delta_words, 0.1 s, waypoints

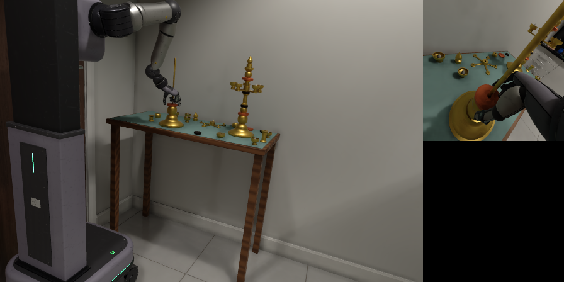R -188 211 1493, -1 93 37, 100 0 4, 43, tips 13 1 104, 12 77 105, 5 37 60, -8 34 53. Base. Camera 1089, 2 25 97, 100 -10 0

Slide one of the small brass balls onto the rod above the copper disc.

R left 5 up 11 near 14 tipaway 1 close 1t499501500i500500500m500500500r500500501 B500500500
